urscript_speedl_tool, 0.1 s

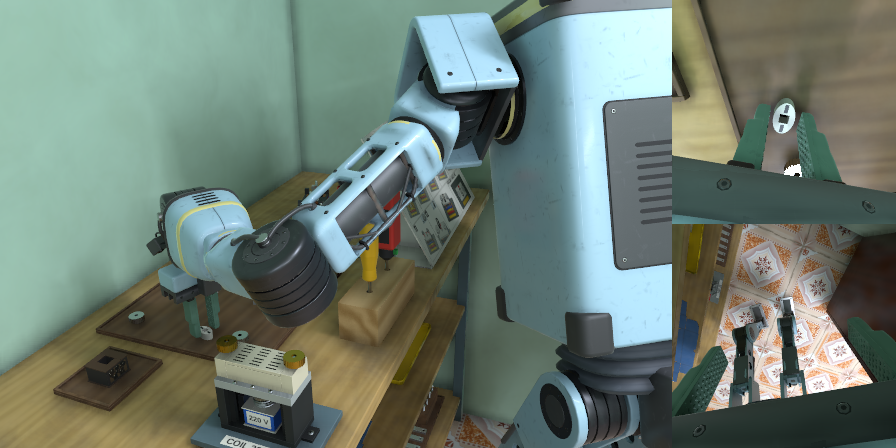R 496 271 1164, 0 100 0, 98 0 18, 110. L -247 543 853, 0 100 0, 70 0 72, 26. Base. Camera 572, -2 39 92, 100 4 0

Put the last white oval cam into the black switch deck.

speedl(in_tool([0.000, 0.000, 0.000, 0.00, 0.00, 0.00]), a=5) # right
rq_move(0) # right
speedl(in_tool([0.000, -0.002, 0.022, 0.00, 0.00, 0.00]), a=5) # left
rq_move(194) # left
set_base([0.000, 0.000, 0.00])
